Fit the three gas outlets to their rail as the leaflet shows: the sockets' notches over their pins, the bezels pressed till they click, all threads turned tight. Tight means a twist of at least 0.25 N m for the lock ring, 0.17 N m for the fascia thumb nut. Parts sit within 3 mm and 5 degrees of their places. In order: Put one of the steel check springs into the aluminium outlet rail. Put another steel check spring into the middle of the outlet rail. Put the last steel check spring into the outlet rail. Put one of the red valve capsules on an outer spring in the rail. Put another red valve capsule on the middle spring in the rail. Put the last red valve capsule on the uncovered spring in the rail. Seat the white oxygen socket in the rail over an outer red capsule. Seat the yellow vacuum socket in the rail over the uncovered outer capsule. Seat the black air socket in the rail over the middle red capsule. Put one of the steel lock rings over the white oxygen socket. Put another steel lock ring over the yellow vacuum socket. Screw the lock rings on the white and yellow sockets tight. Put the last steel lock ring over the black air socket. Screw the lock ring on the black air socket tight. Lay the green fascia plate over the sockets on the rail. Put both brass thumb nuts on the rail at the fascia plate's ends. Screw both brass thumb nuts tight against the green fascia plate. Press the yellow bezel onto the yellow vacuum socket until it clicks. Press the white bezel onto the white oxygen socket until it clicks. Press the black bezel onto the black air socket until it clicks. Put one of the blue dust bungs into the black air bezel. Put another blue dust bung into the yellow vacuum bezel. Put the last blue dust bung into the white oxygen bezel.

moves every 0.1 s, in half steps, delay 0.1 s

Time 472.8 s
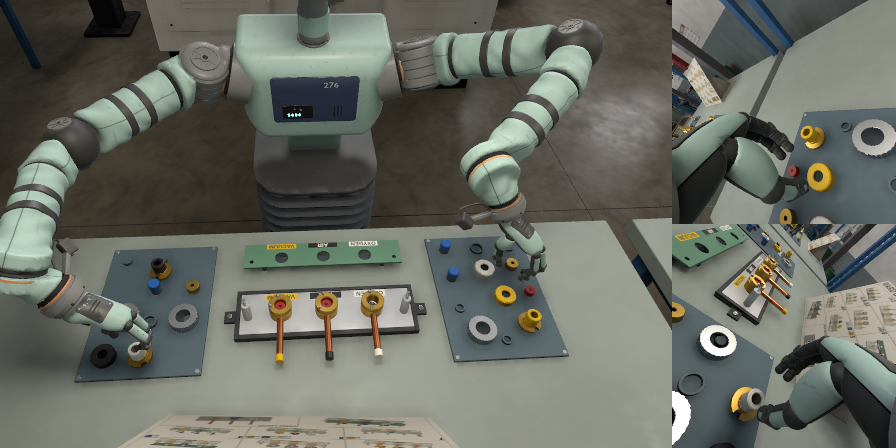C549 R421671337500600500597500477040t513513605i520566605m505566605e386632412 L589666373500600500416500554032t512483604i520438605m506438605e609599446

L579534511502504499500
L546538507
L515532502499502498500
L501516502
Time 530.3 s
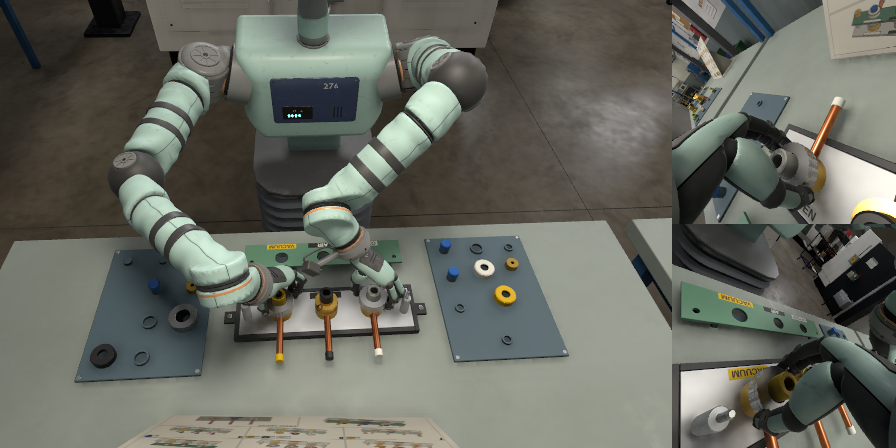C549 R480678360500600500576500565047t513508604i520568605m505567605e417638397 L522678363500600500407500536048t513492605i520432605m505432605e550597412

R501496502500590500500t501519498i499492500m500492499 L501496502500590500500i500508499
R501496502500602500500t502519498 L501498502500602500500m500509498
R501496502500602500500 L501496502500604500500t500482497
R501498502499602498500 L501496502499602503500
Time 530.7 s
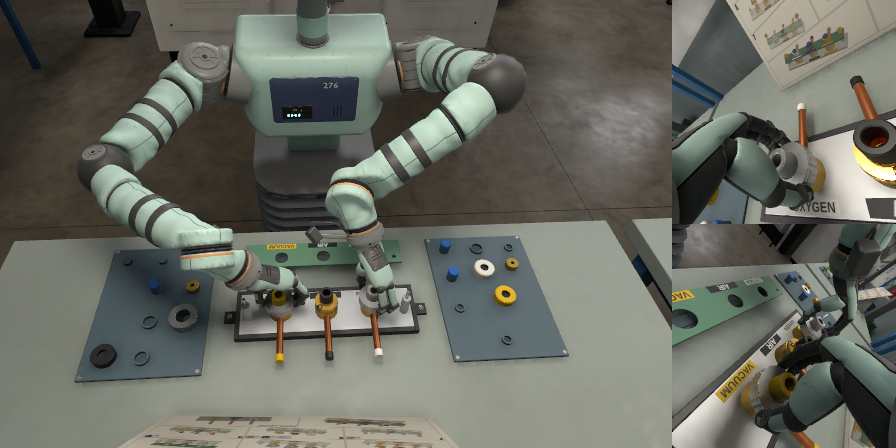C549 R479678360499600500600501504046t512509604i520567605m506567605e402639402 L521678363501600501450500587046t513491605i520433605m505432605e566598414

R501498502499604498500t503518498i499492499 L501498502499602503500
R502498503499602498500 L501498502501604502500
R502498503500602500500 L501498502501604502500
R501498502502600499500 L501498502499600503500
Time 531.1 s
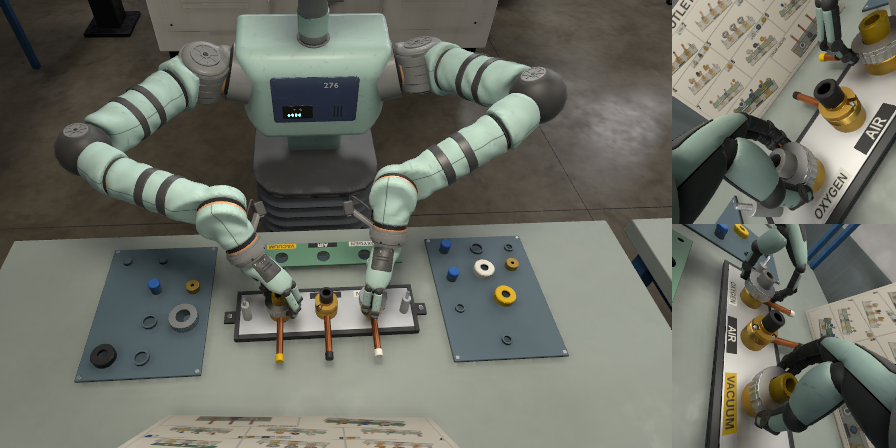C549 R480678360499600500567501426046t511509605i520567605m505567605e395629405 L521679363501600501535499594046t513491604i520433605m505432605e590609420

R501498502500596500500 L501496502499596503500
R501498502498598501500 L500496500499598503500e523564500
R501498502499602503500 L500498500501600502500
R501498502501602502500e589454474 L501498502501602502500
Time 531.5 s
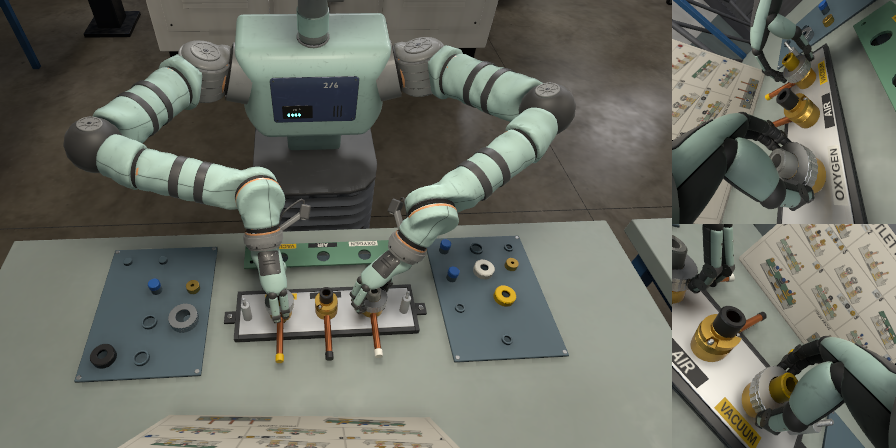C549 R479678360501600500508500400046t511509605i520567605m505567605e403624402 L521679363501600500584499554046t514491604i520433605m505433605e595616422

R499498503501602502500e601442481 L499496503501604502500
R499498503500600504500t505518498 L499496503501600502500
R499498503500596504500 L498496504501596502500e430544458
R501498506502584503500e609434511 L498496504501586502500e425546461
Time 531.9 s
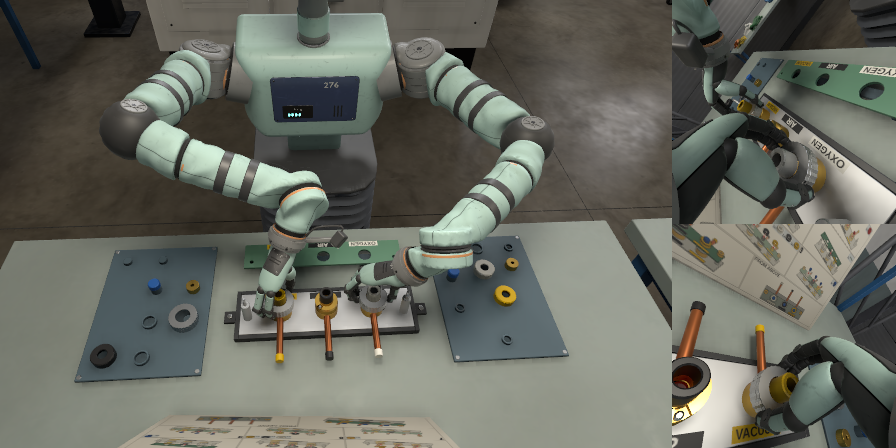C549 R479679360501600500431501428046t512509605i520567605m505567605e427611398 L521679364500600499596500473046t514490604i520433605m505432605e585631414

R500498504502568503500e616414530 L497496502503570501500e428540469
R501496502501550502500t502511499i499494500m500494499e596438531 L498496504502548499500t499489499i499505499m500505499e443526479
R500494500500524500500t499501500i500498500m500499500 Lt500498500i500501500m500501500
R500496500500496500500t499499500i500501500m500501500 L497496502500498500500t500501500i500499500m500499500
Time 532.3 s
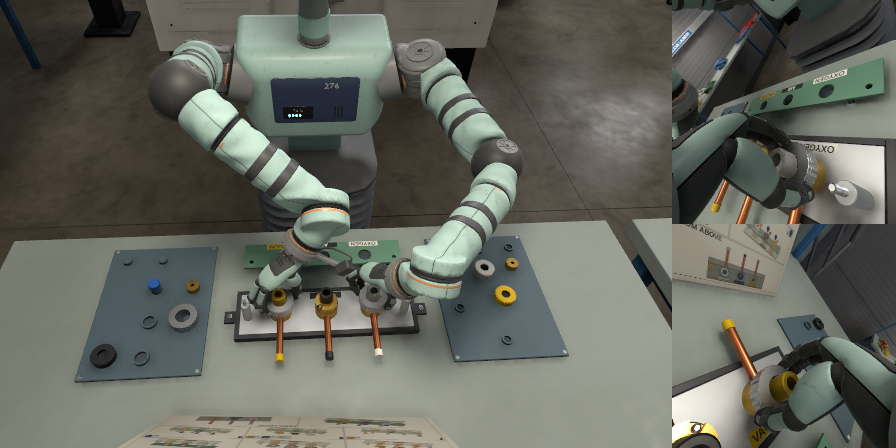C549 R479678360500600500409501458047t512509605i520569606m505568606e444597403 L522679364500600500580500440047t513491604i520432605m505432605e575637409

R500496500500470500500t500498500 L497496502500472500500t500501500i500498500m500498500
R501496502500446500500t500498500i500502500m500502500 L499496503500446500500t500501500i500498500m500498500
R499496503500422500500t500497500i500502500m500502500 L499496503500422500500t500502500i500497500m500497500
R499496503500404500500t500497500i500502500m500502500 L499498503500404500500
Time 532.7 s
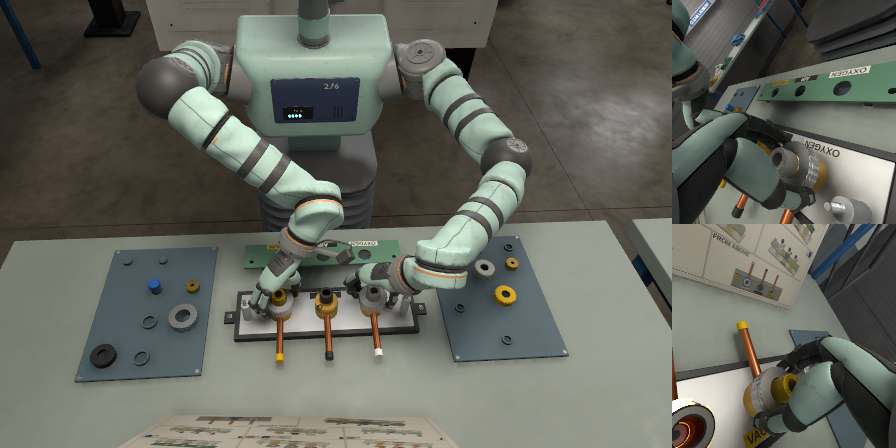C549 R479678360500600501432501427051t512507605i520570605m505570606e435597403 L521679363500600500597500474051t513493604i521430605m505430605e585638414

R499498503500398500500t500499500i500502500m500502500 L499496503500396500500
R498498504500398500500 L498496501500396500500
R497498502499396498500t500501500e396542507 L498496501498398501500t500499500
R497498499501396497500 L498498501498398501500
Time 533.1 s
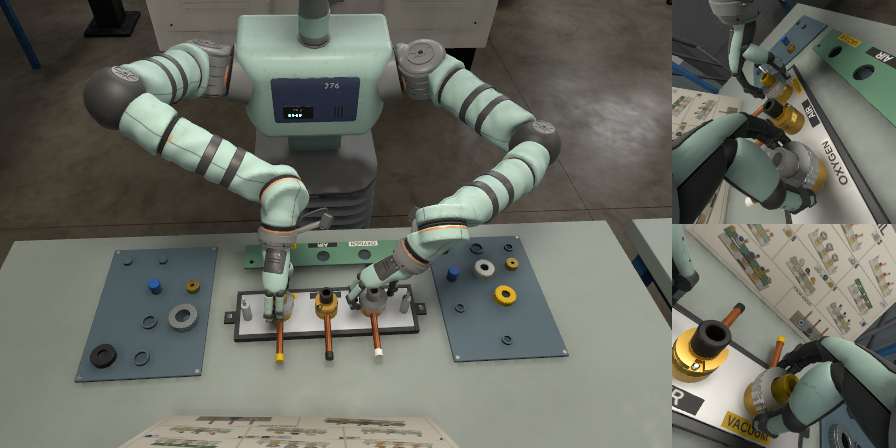C549 R480678360499600500503500400054t512505605i520572605m505572606e413604403 L522679363501600500587499550054t513495604i521428605m505428605e597631421

R498498501502398499500 L499496503499398503500
R497500502502398499500 L499498503499398503500t499499500
R498498501501402497500 L501498502498400501500
R500498500500404496500e472550500 L500496500499402498500
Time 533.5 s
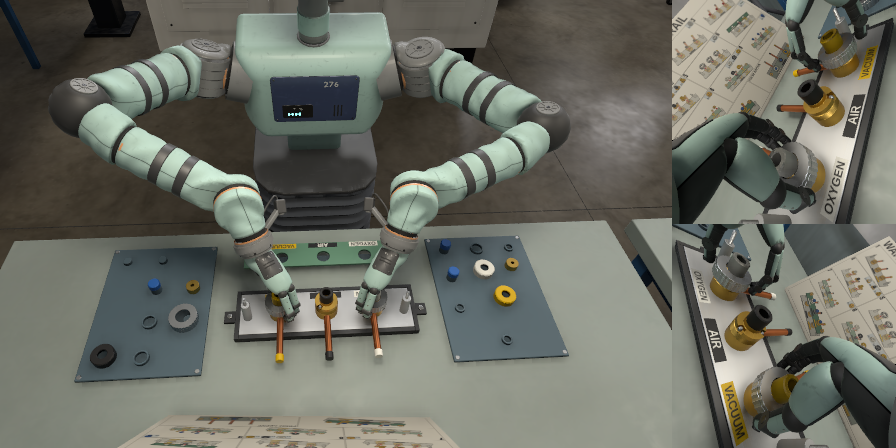C549 R480678361498600501572502430054t512506605i520572605m505572606e400611406 L522679363499600501528500596053t513494604i521428605m505428605e594623420

R500498500499402498500e483576491 L500496500499402498500
R498498501501400497500t500501500 L501498502499400498500i499500500
R499496503503398498500 L501496502501396497500
R502496503502396499500 L501496502501396497500
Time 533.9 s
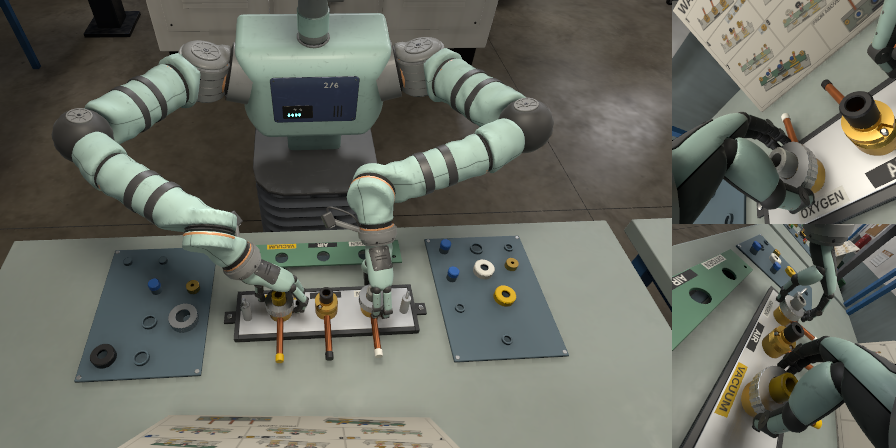C549 R479678360499600499600501498053t512506605i520572605m505572606e400626403 L522679363498600500454499589053t512494604i520428605m505428605e579616412

R503498505502396499500 L502494503500396496500
R503498505502400499500t500503500i500497500m500497500e586546469 L501496506501402495500t500496500i500504500m500503500e382434490
R503496505502420499500t500504500i500496500m500495500e582544476 L501496506502420496500t500499500i500505500m500505500e376418507
R501498506503444501500t500501500i500496500e566534486 L501492502499444498500i500505500e394432518
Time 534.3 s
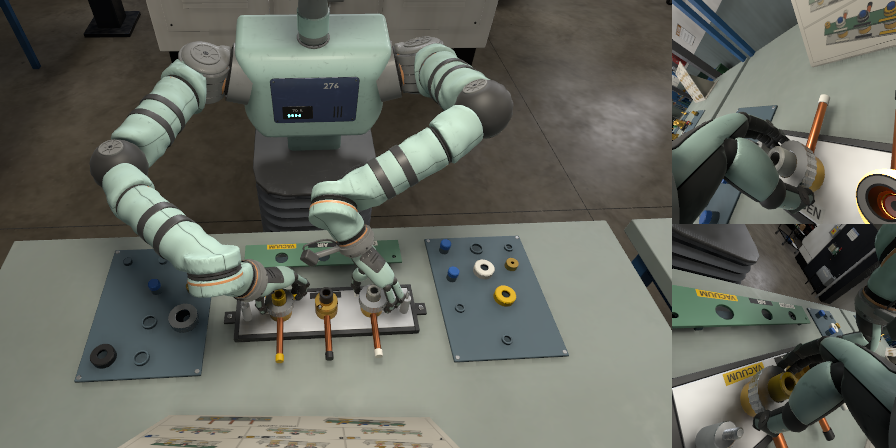C549 R480678360500600499581500559052t512507605i520571605m505571606e411633398 L522679364500600501410499544051t512493604i520430605m505429605e562607409

R501496506501472502500t500499500i500495500m500495500 L500488500497472499500i501500500m500505500e439466511
R503498505t500501500i500499500m500499500e520514498 Lt501492500i500502500m500502500
Rt500508500i500498500m500497499 L502494503t501486499i500506500m500505499
Rt501516498i499496499m500495498 Lt501481498i499508499m500507498
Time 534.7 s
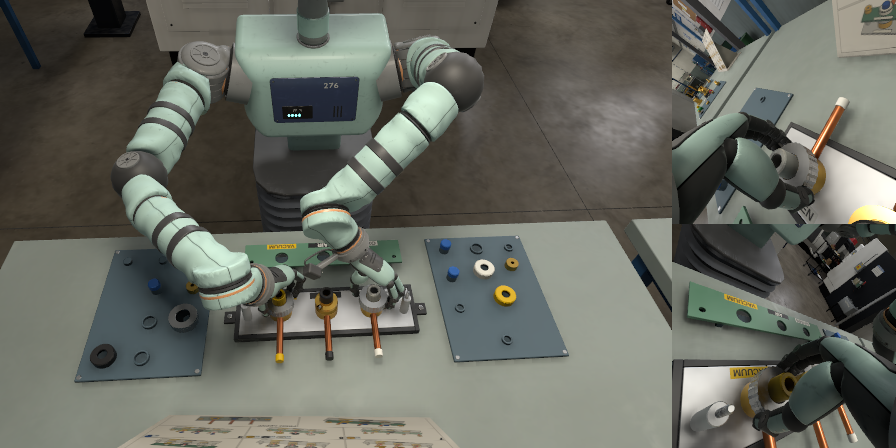C549 R480678361500600500569500572049t513506605i520568606m505568606e419637397 L522678363500600500404500527048t512492604i520432605m505432606e548597412

Rt501519498i499493499m500493498
Rt501517498 Lt501482498i499509499m500509498
Rt501517498i499491499m500491498
hold
L502496503
L502494503
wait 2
R502496503500522500500 L502494503500522500500
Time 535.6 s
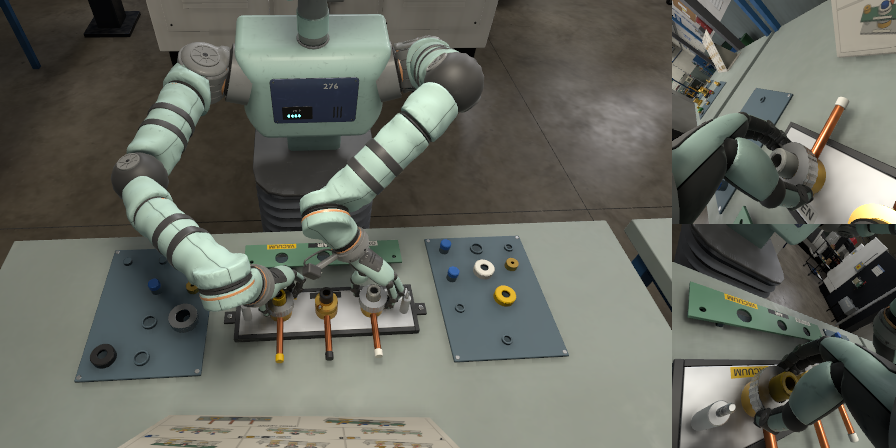C549 R480678360500600500569500573046t513509605i520567605m505567605e419638397 L522678363500600500404500527046t512491604i520433605m505432605e549597412

R502496503500548500500 L502496503500548500500
R502496503500574500500 L502496503500572500500
R501496502500592500500 L501496502500592500500
R501496502499600498500 L501496502500602500500
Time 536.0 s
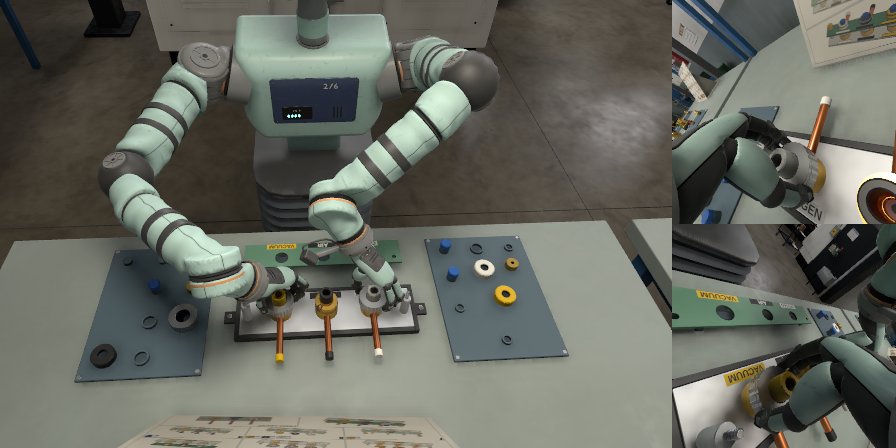C549 R480679360499600500593501537045t512509605i520567605m505567605e406639401 L522678363500600500423500564046t513491605i520433605m505432605e562597413

R501498502499602498500 L501496502500604500500
R501496502499604498500 L501496502499604503500
R501496502500604500500 L501496502499604503500
R501498502500602500500 L502496503500602500500
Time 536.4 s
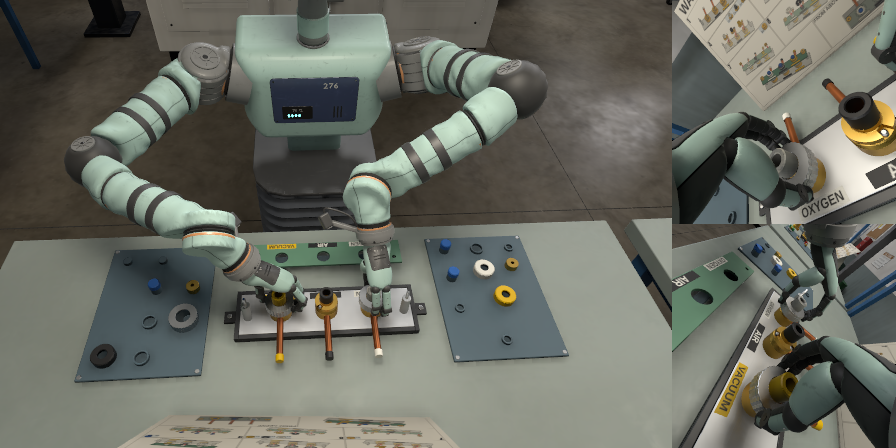C549 R480679360499600500592501462045t512509605i520567605m505567605e395632405 L521678363500600501491499600046t513491605i520433605m505432605e584605418

R501498502499602498500 L500496504501602502500e557530524
R499496503497600499500 L499496503501600502500
R499496503498596501500 L499496503499596503500
R501496502498598501500 L499496503499598503500e525572499
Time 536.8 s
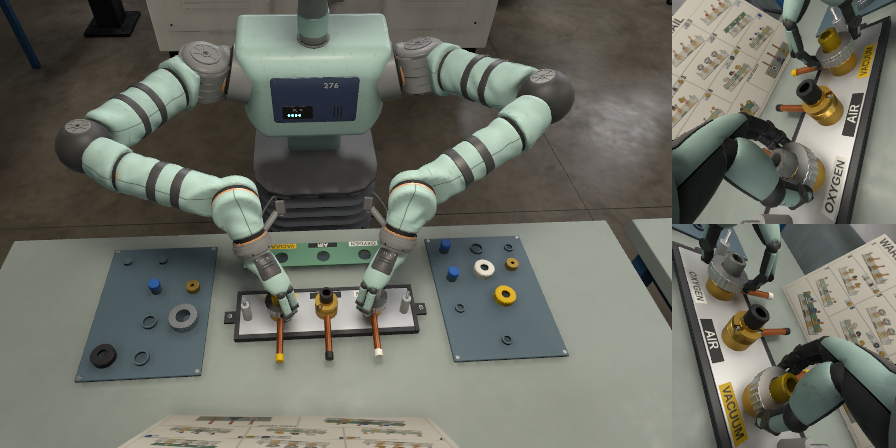C549 R479679360500600501549501413045t511509604i520567605m505567605e397627404 L521679363502600501554498584046t513490605i520432605m505432605e592609422

R499496503498602501500 L499496503499602503500
R499496503499604503500 L499496503502602503500
R499496503499602503500t504518498 L499496503502602503500t499482497
R499496503499594503500 L498496504502594503500
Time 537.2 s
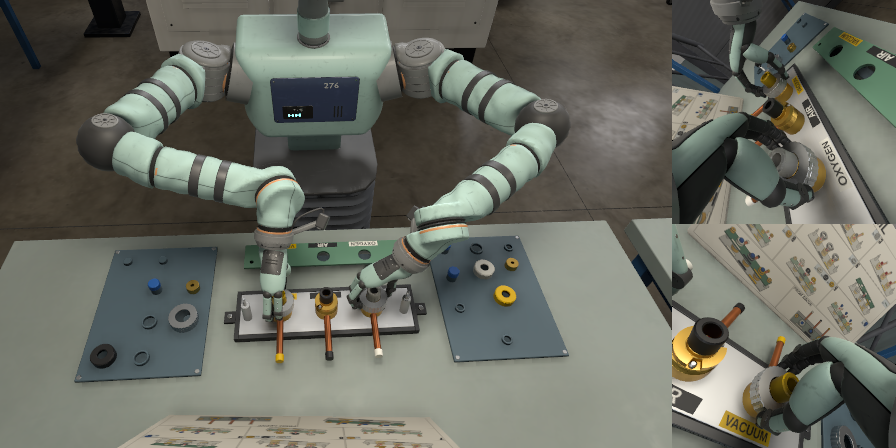C549 R479679360501600501475501403045t511509604i520567605m505567605e413620399 L521678363501600500597499524046t513490605i520432605m505432605e594624419

R499496503499582503500 L498496504501582502500
R501498506502574503500e597436509 L498494504500574500500e433536466
R501498506502564503500e610410527 L498494504500566500500e433540470
R499496503499552503500t502513499i499493500m500493500e602426534 L499496505500554500500t499487499i499507500m500507499e442530477
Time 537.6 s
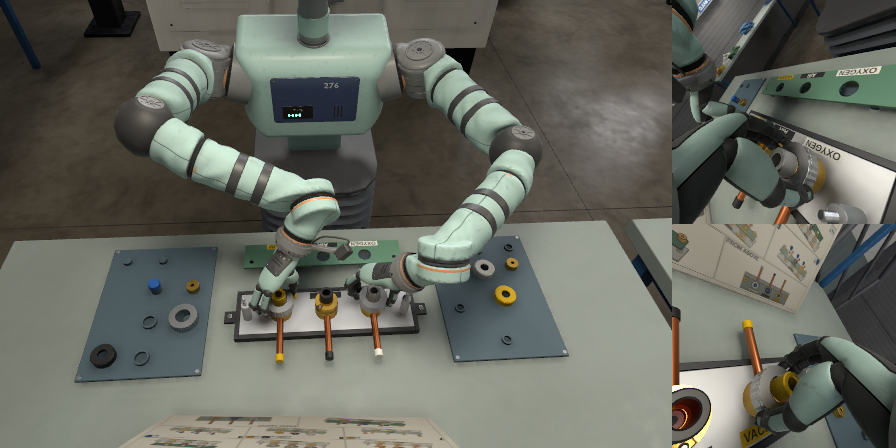C549 R479679360500600501419501442045t513510605i520568605m505568605e438602401 L522678363500600500589500455046t513490604i520432605m505432605e579635411

R500494500498530501500t500504500i500497500m500497500 L499496505500530500500t500496500i500502500m500502500
R500494500498506501500t499499500i500499500m499500500e523492507 L498496504502504499500t501501500i500499500m500499500
R498496501500478500500t500498500i500501500m500500499 L497496502502478499500t501501500i500498500m500499500
R501496502500454500500t500498500i500502500m500501500 L498496504500454500500t501501500i500498500m500498500
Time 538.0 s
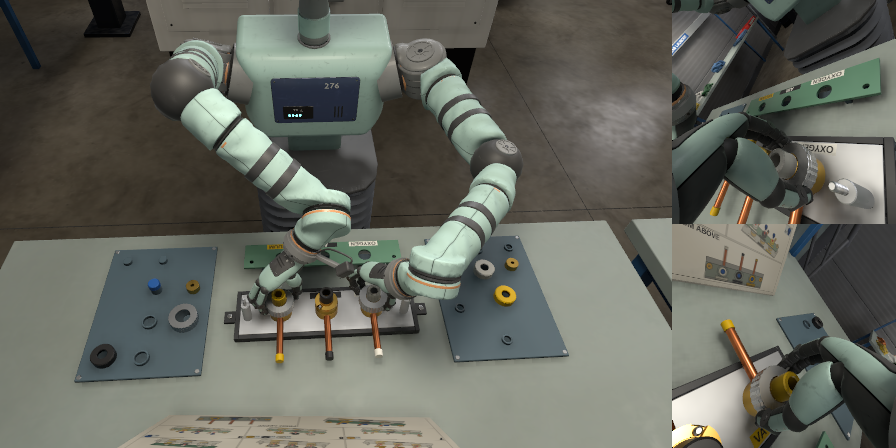C549 R479679360500600500411500455048t512508605i520569605m504569605e444597404 L521678364500600500582500442049t512492605i520431606m505431606e577637410

R501496502500428500500t500498500i500502500m501502500 L499496503500428500500t501502500i500497500m500497500
R499496503500408500500t500498500i500502500m500502500 L499496503500408500500
R499496503500400500500m500502500 L498496501498398501500
R498496501499398498500 L498498501498396501500
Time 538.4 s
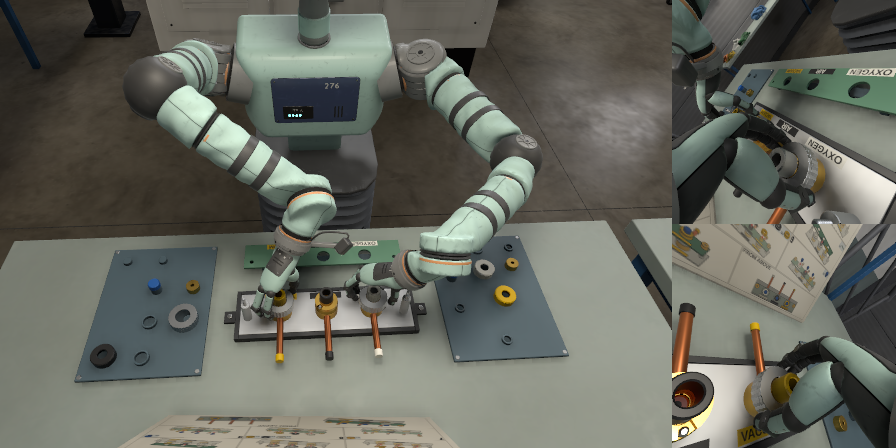C549 R480679360499600501451500413052t512506605i520571605m505571605e427599402 L522678364501600500600499497054t513494605i520429606m505428606e592636418

R498498501501396497500i500501500 L498498501498398501500t500499500
R498498501501396497500t500501500 L498496501498398501500
R496498500499398498500 L499496503499396503500
R497498502499398498500m501500500 L499496503499398503500
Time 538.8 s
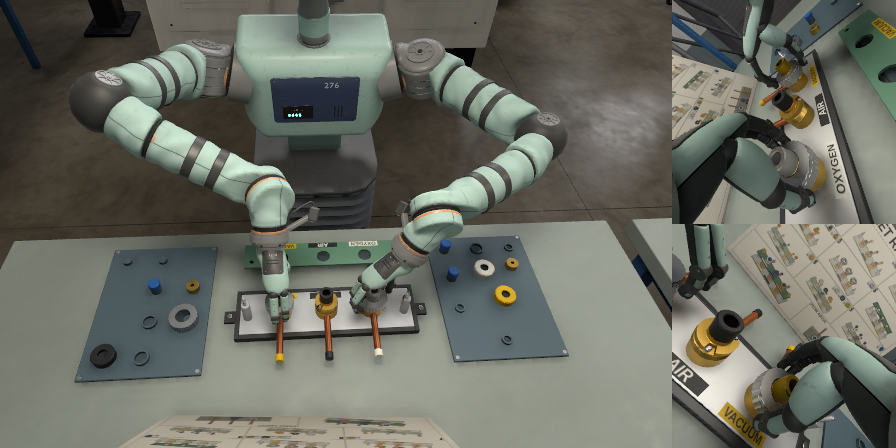C549 R480678360499600501517501401054t512505605i520572605m505572605e410605403 L522679363501600500579499561054t513494605i520428606m505428606e597629422

R498498501502400499500 L498496501498402501500
R500498500501406497500e469548503 L500496500499404498500
R500498500501406497500 L501496502499404498500
R498498501501404497500 L501498502499402498500
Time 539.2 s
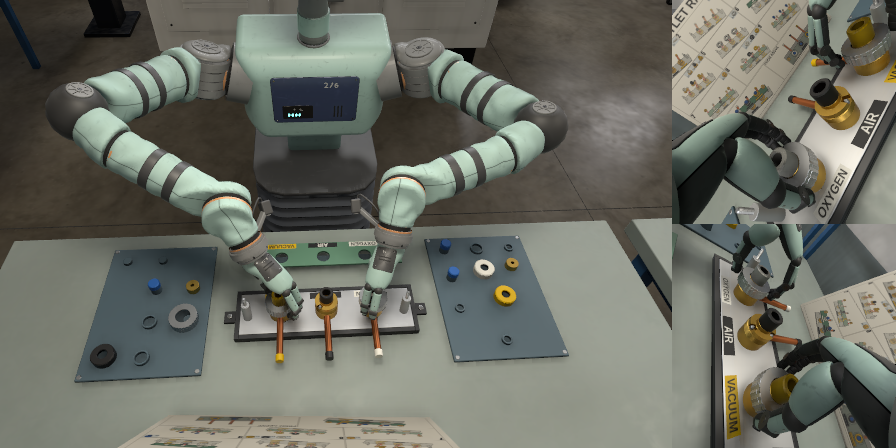C549 R480679361498600500580501440053t512506605i520572605m506572605e398613406 L522678363499600501516499599053t513494605i520428606m505428606e593623419

R501498502502400499500 L501498502499398498500
R502498503502398499500 L501496502501398497500
R503496505503396498500 L502496503501398497500
R503496505503398498500i500499500m500499500e584550468 L500496504501398497500t500499500m500501500e386442482
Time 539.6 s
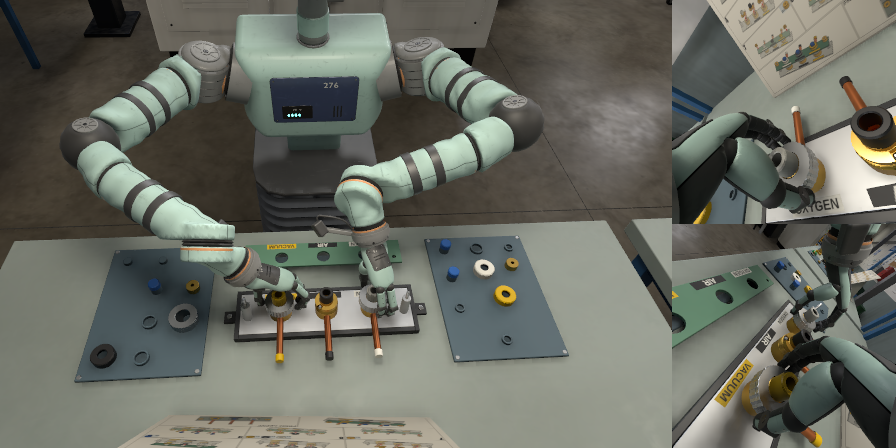C549 R480679360499600499599501510053t512506605i520572605m506572605e402627402 L522679363499600500444499583053t513494605i520428606m505428606e576615411

R503496505502412499500t500505500i500495500m500495500e585548474 L500496504502412496500t500499500i500504500m500505500e376420500
R501498506500432500500e575538481 L500494504501432497500t501500500e380422514
R501498506501462502500t500499500i500495500m500495500 L501490502499460498500t501500500i500504500m500505500e418452515
Rt500502500i500499500m500499500e526516496 L501490502499488498500i500505500m500501500
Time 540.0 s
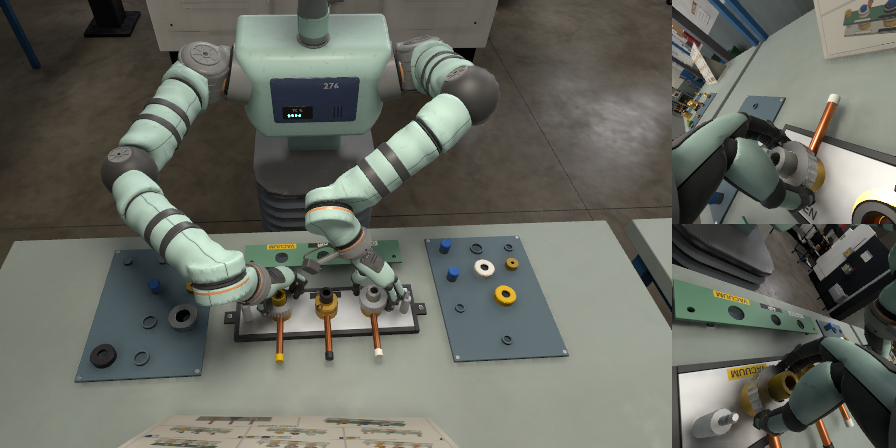C549 R480679360501600499570500571048t513508605i520569605m506568605e418636397 L522679363499600500404499529050t513493605i521431606m505431606e549597412

R502496503501514502500t500509499i499497499m500497499 L501492502499516498500t500495500i499502500m500503499
R502498503501538502500t501517499i499495500m500495499 L501496502500538500500t500488499i499505499m500506498
R502498503500564500500t501518498i499493499m500494498 L499496503500564500500t500482498i499507499m500508498
R502498503500588500500t502519498i499491500m499492499 L499498503500588500500
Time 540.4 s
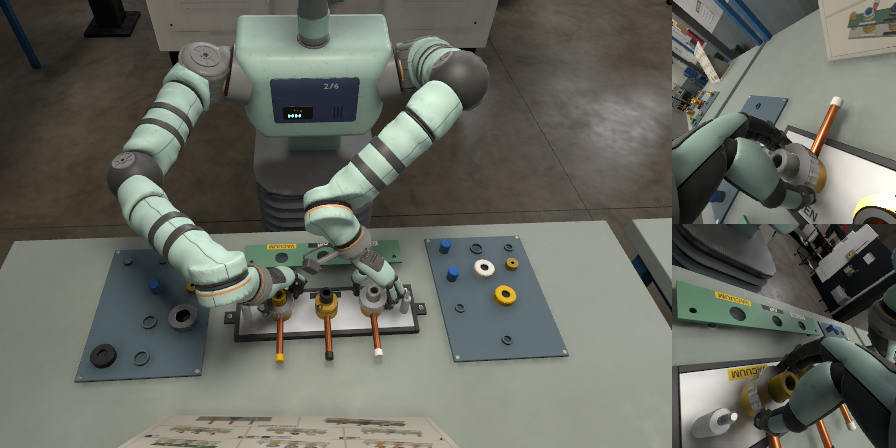C549 R480679360499600500582501557046t512508605i520567605m506567605e411639399 L522679363500600500411500545047t514492604i520433605m505433605e555596413

R502496503500600500500i499491499 L502498503500600500500t500482498i499509499m500509498
R501496502499604498500 L502496503500602500500t500483498m500510498
R501498502499604498500 L501496502501602502500
R501498502499602498500 L501498502501604502500
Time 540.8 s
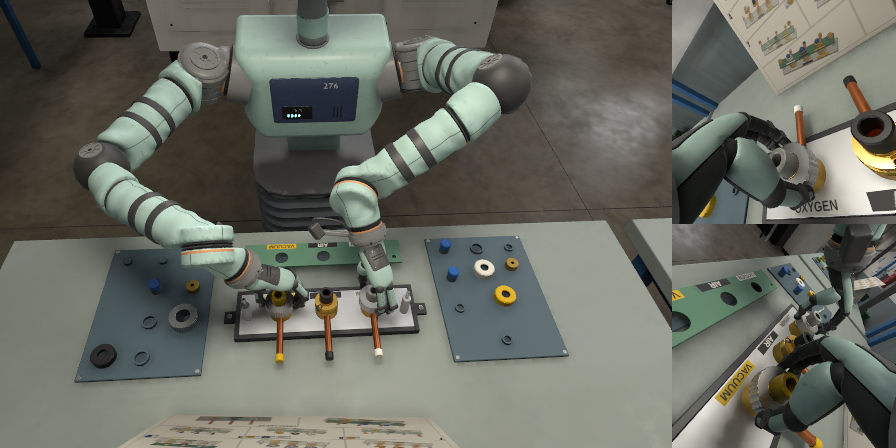C549 R480679360499600500599501486045t512509605i520567605m505567605e397635405 L521678363501600500466500594046t514491604i520433605m505432605e577602416

R501498502500602500500 L502498503499604503500
R501498502502602499500 L502498503499602503500
R501498502499600498500 L502498503501600502500
R499496503498598501500 L500498504501596502500
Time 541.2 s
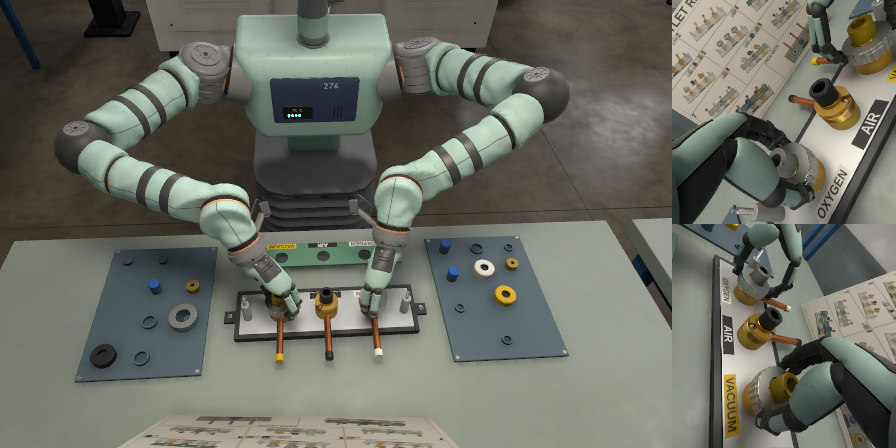C549 R480679360499600501568501427045t511509605i520567605m505567605e395628405 L521679363501600500533500594046t514491604i520433605m505433605e590608420

R499498503500598500500 L499498503501596502500e523560500
R501498502500602500500 L501498502501600502500
R501498502499604503500 L501498502501602502500
R499498503500604504500e604444479 L499498503502604503500
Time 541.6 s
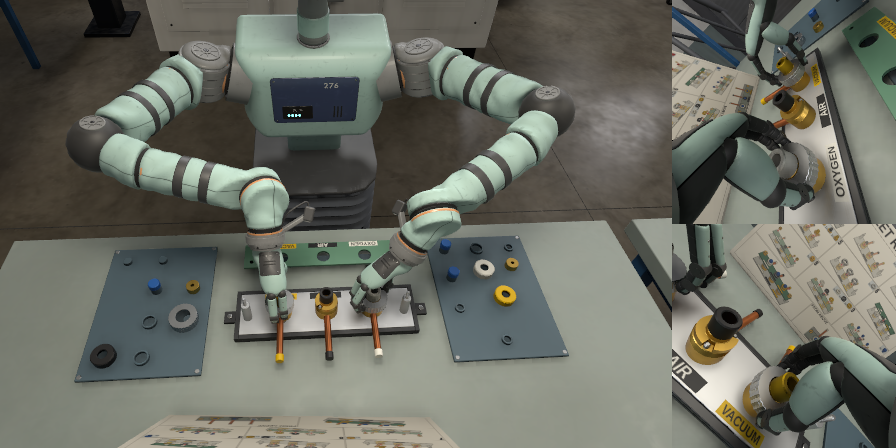C549 R479679360501600501500501400045t511509605i520567605m505567605e406622401 L521679363502600500588499547046t514491605i520433605m505433605e595619421

R499498503499602503500 L499498503502602503500t498483498i500509499
R499498503499598503500 L499496503501598502500
R500498504502588503500t504518498e612432512 L498496504500588500500e422546460
R500498504502572503500e618414529 L498496504502570499500e428546469
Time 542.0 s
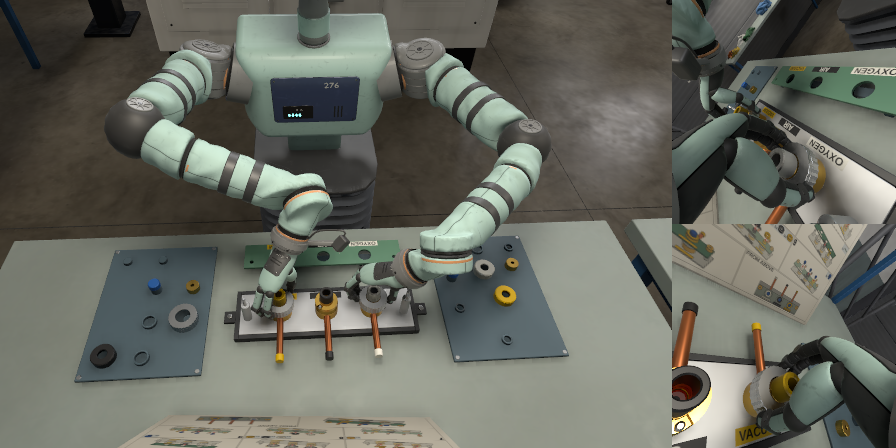C549 R479679360501600501426501433045t511509605i520567605m505567605e433606399 L521679364500600499594500465046t514491605i521433605m505433605e582633412

R501496502498550501500e594436532 L500498504502550499500
R501494502498526501500 Le467512487
L497496502502506499500
hold
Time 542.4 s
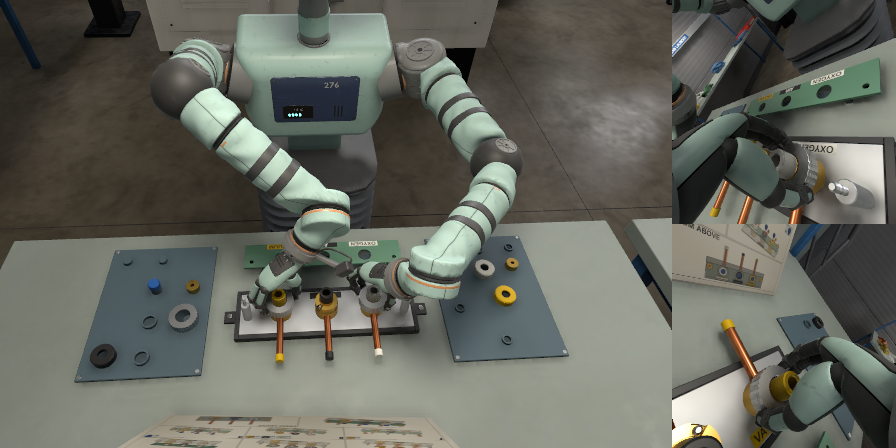C549 R479679360500600500409500459045t512510605i520568605m505568606e445598403 L522679364500600500579500439046t513491605i521433605m505433605e575637409

hold
R498496501500498500500t502510499i499494500m500495499 Lt500490499i499505499m500506499
R500496500500494500500t500502500i500499500m500499500 L499496503499494498500t500498500i500501500m500501500
R500496500500476500500t500499500i500501500m500501500 L499496503499476498500t500501500i500499500m500499500
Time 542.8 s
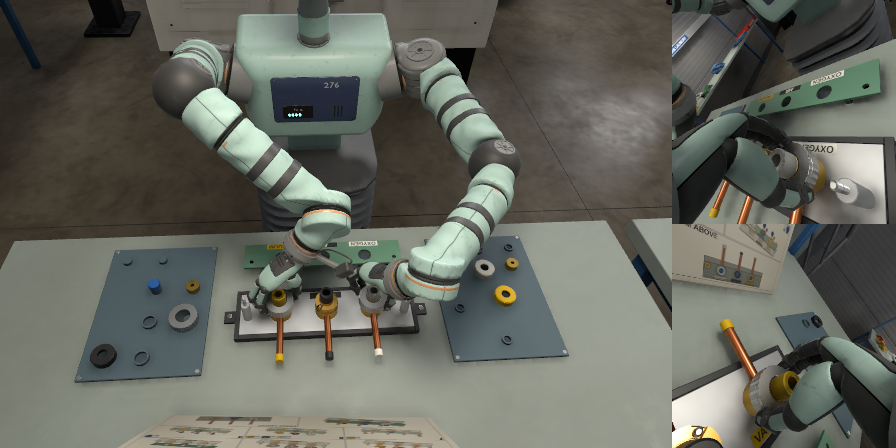C549 R479679360500600500409500458046t512509605i520568605m505568606e445597403 L521679364500600500580500439047t513492605i521433605m505433605e575637410

R500496500500456500500t500499500i500501500m500502500 L499496503500456500500t500501500i500498500m500498500
R501498502500430500500t500498500i500502500m500502500 L498498501500430500500t500502500i500498500m500498500
R499498503500410500500t500498500i500503500m500502500 L498498501500410500500t500502500i500497500m500497500
R499496503500402500500m500502500 L499496503498400501500t500502500
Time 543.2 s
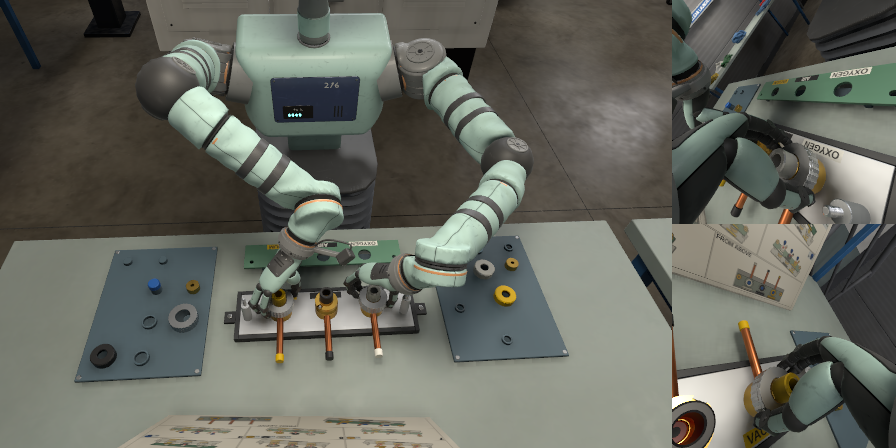C549 R480679360500600501434500425050t512507605i520570605m504570606e432598402 L521679363501600500597499477051t513494605i521431605m505430606e587637415

R497496502500400500500 L499496503498398501500t500501500i500497500m500498500
R497498502499400498500 L498496501499400503500t500499500i499498500
R498498501501398497500m501501500 L498498501499400503500
R498498501502398499500e418536515 L499498503498400501500
